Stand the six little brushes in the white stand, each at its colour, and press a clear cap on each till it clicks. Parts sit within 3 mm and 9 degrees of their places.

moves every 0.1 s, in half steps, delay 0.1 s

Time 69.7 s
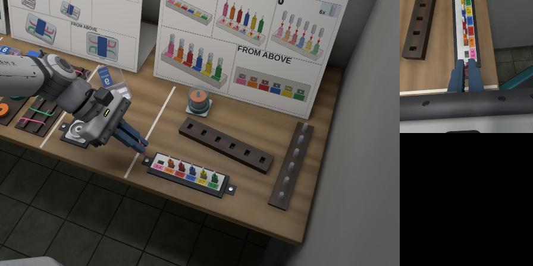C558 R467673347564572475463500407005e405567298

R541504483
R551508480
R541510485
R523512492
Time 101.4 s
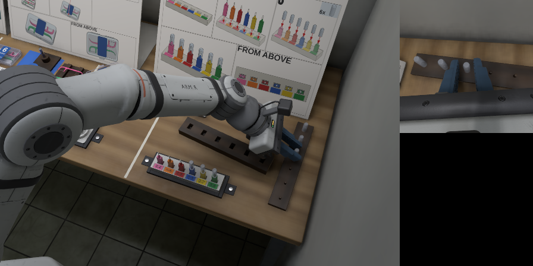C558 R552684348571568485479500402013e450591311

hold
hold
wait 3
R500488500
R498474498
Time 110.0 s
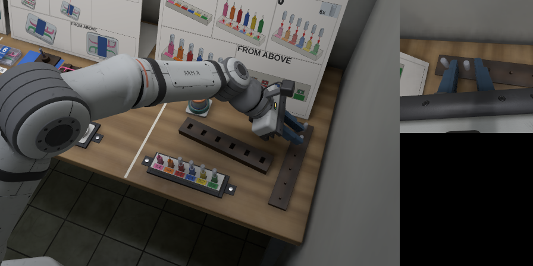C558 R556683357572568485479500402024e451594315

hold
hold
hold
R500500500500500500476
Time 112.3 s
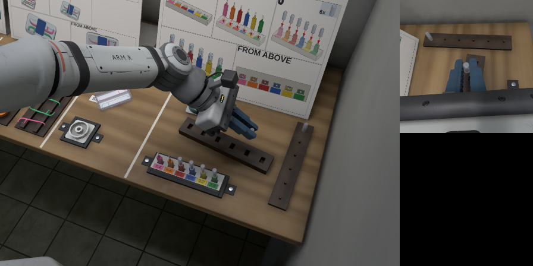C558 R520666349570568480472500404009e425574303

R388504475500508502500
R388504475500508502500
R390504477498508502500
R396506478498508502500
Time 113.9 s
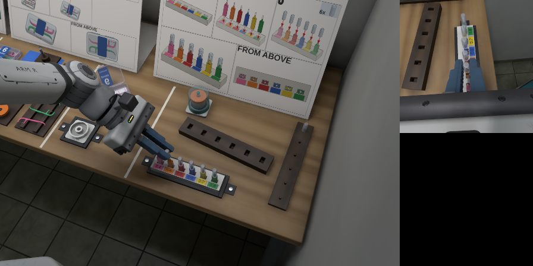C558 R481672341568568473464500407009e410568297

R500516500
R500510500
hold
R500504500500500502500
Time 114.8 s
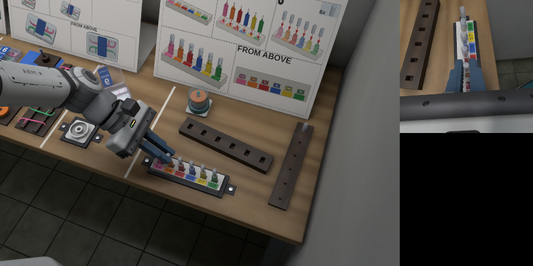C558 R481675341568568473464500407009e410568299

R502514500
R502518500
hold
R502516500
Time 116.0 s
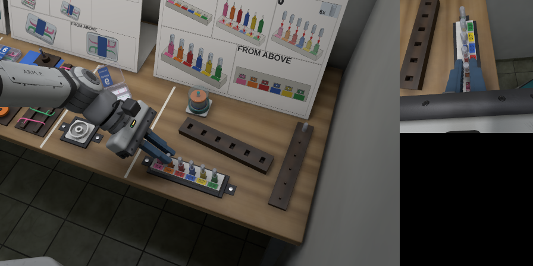C558 R481675341568568473464500407009e410568299

R500504500
hold
hold
hold
R500502500500500500510
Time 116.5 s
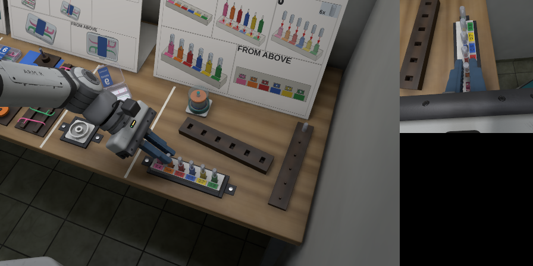C558 R481675341568568473464500407009e411568299

R500500500500500500506
hold
hold
hold
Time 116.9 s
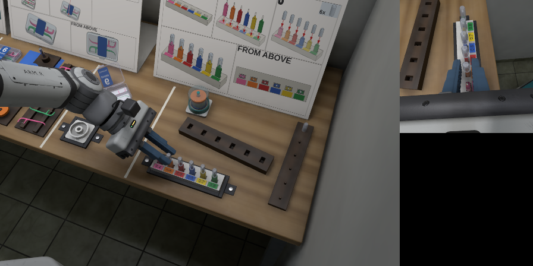C558 R481675341568568473464500407015e410568299

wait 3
R500476500
R506456502
R535452511
R570468524500498500509
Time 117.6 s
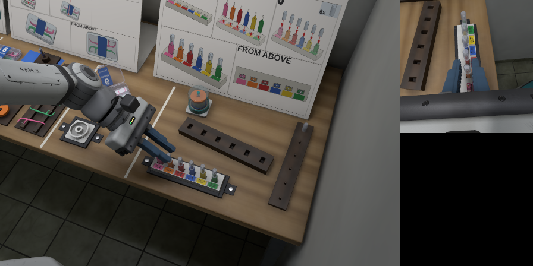C558 R482669341568568473464500407015e409567296

R595484534500494500500
R601494534500494500500
R603498534500494500500
R605500536500492500500
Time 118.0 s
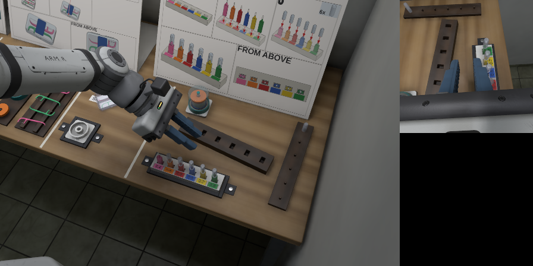C558 R503666348569569476467500406024e419571302

R603500538500492498500
R603500536500492498500
R603502538500492498500
R603506536500492500500
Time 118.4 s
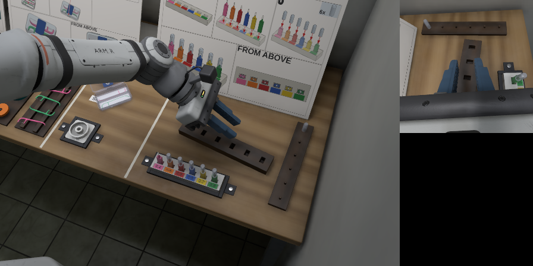C558 R524666356570568479472499404024e430578309

R601514536502492500500
R601524534502492498500
R595536534500492498500
R587542531500494498500
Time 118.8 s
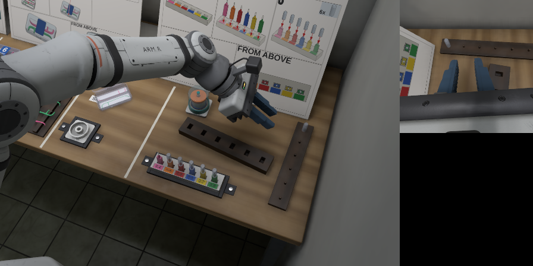C558 R544671363571568483476500403024e443588315

R568538525500494500500
R550528518
R525516510
R510508505
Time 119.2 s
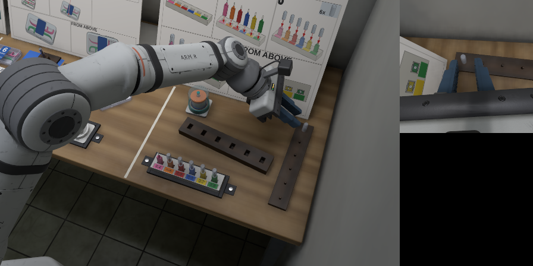C558 R555677366571569484479499402024e451597319

hold
hold
hold
R512514497
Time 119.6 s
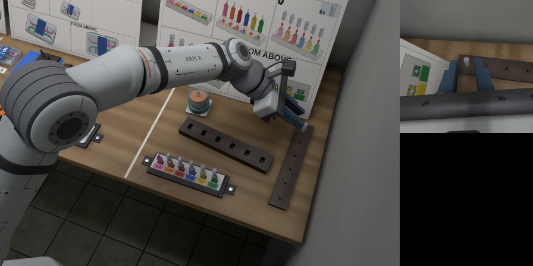C558 R555677367571568484479500402024e451597319

R524528494
R528538494
R520530496
R510518499
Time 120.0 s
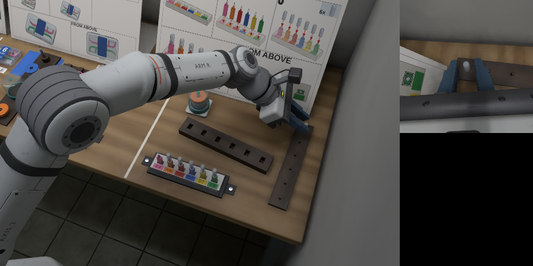C558 R560683366571569484479499402024e455601320

hold
hold
R500500498500500498476
hold
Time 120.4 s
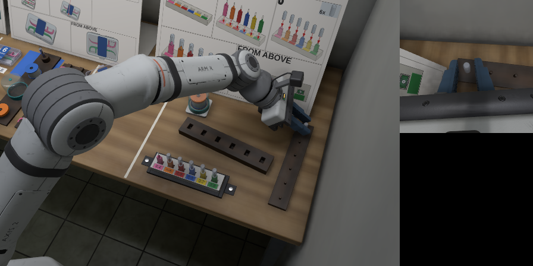C558 R560684366571568484479500402024e455602321

R500500500
hold
hold
hold
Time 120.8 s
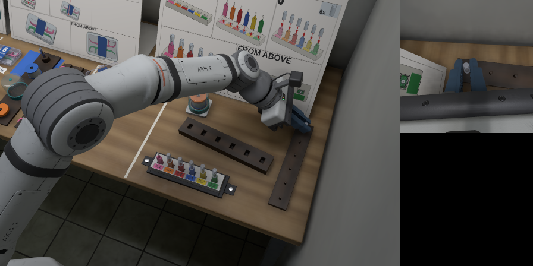C558 R560684366572568484479500402009e455602321

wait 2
R500488500
R498474498
R484450495
R465436491
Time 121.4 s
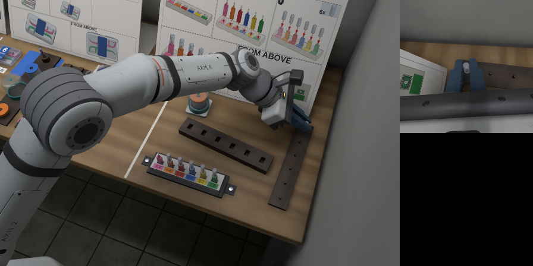C558 R559679365572568484479500402009e453599319

R439434485502504502500
R416446479500506502500
R400460474500506500500
R393472470500506500500
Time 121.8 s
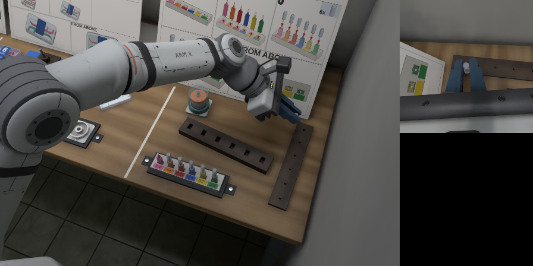C558 R547669362571568483477500403009e442587314

R391486471500506502500
R389496471498508502500
R389502471498508502500
R389504471500508500500
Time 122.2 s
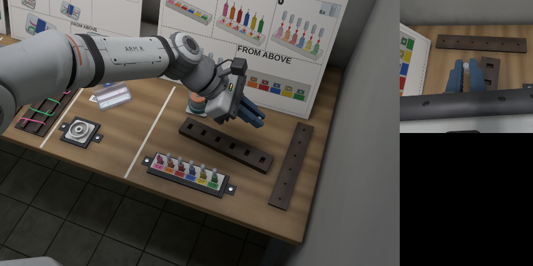C558 R522666356570568480472500404009e429577308

R389504471500506500500
R389504471500506502500
R389504471500508502500
R389504471500508502500
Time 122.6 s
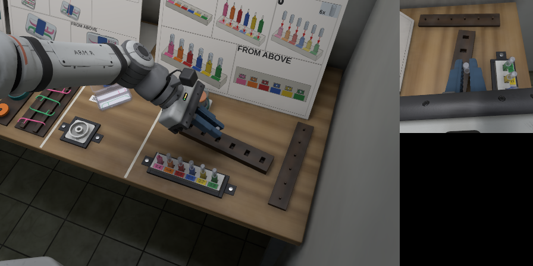C558 R500667350570568477468501405009e417571301

R389504473500508502500
R396504474
R416504479500504500500
R438502483498504500500
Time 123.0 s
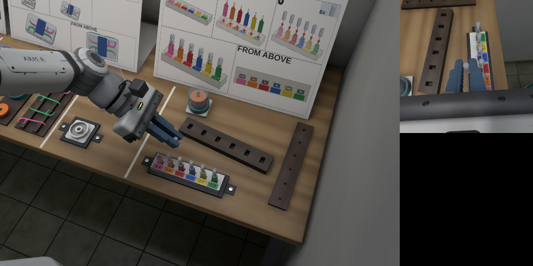C558 R480667344569568475465501406009e408567295

R467502491
hold
hold
hold
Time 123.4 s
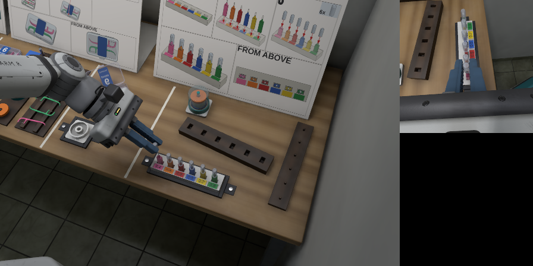C558 R475667343568568473464500407009e406566294

hold
R500506502
R500514502
R500524502
R500528500
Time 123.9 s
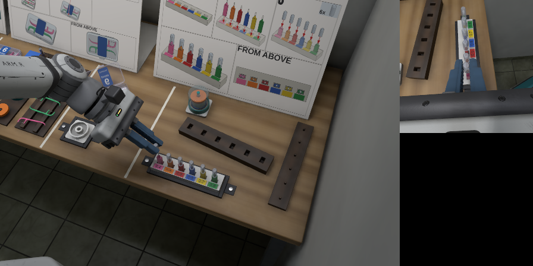C558 R475671343568568473464500407009e407567296

R500526500
R500522500
R500516500
R500510500
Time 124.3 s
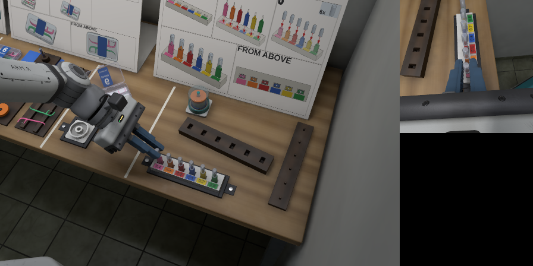C558 R476674343568568473464500407009e408568299

hold
R500504500
R500504500
hold
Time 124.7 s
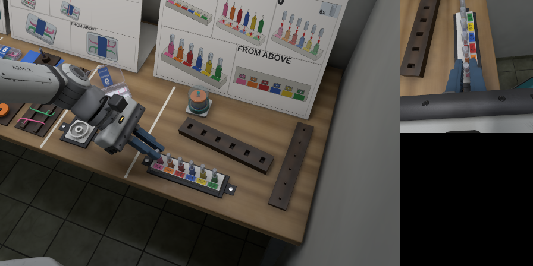C558 R475675343569568473464500407009e408568300

hold
R502508500
R502510498
R502514498
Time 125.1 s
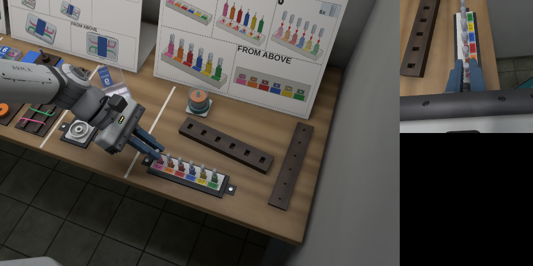C558 R476675343569567473464500407009e408568300

R502516500
R502516500
hold
R500506500
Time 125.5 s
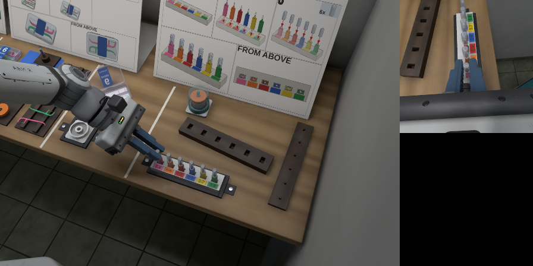C558 R476675343569567473464500407009e409568300

R498496500
R500492500502500504500
R500492500
R500500500
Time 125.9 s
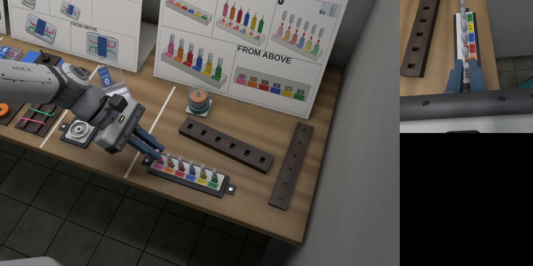C558 R476674343568568474464500407009e408568299

R498508500
R498508500
hold
hold
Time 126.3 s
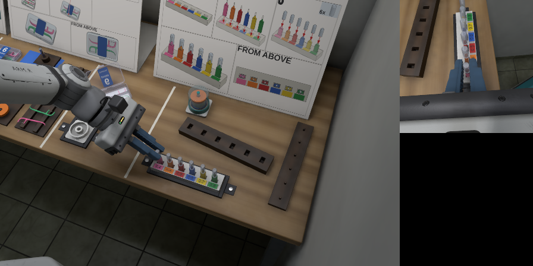C558 R476675343568568474464500407009e408568299

R500502502500500500510
R500500502500500500506
hold
R500498500500500502500
hold
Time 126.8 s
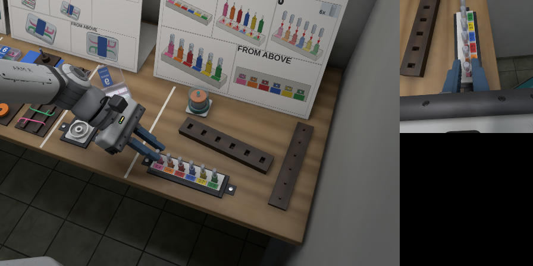C558 R476675343568568474464500407015e408568299

hold
hold
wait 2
R500486498
R498470500500500500540
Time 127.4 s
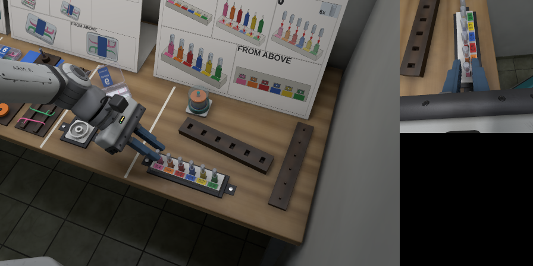C558 R476673343568568474464500407015e408568299

R488450503500500500540
R475442510500500500540
R457442517500500500540
R445452520500500500535
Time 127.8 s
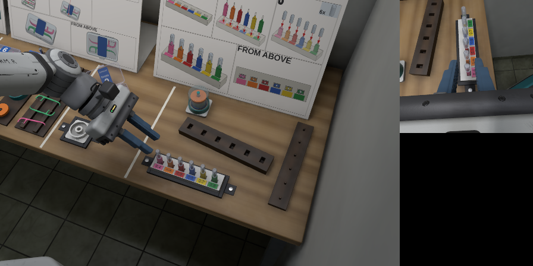C558 R471663345568568474464500407034e404566292

R449464518
R461474515
R481486508
hold
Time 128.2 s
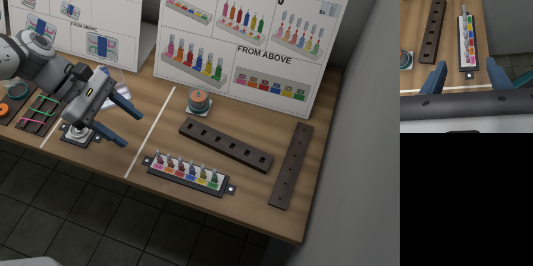C558 R463658348568568474464500407060e401565290

hold
R500500500
hold
hold
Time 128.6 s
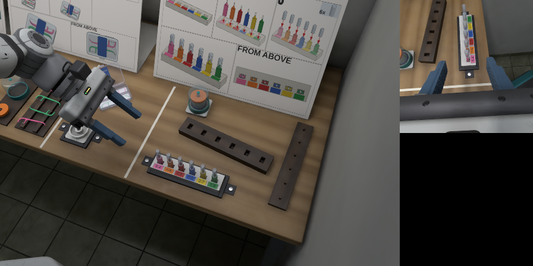C558 R463658348568568474464500407060e401565290

hold
hold
hold
hold
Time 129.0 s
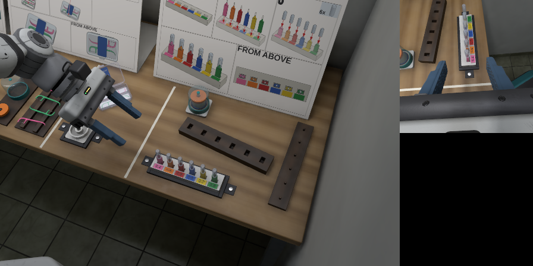C558 R463658348568568474464500407060e401565290

hold
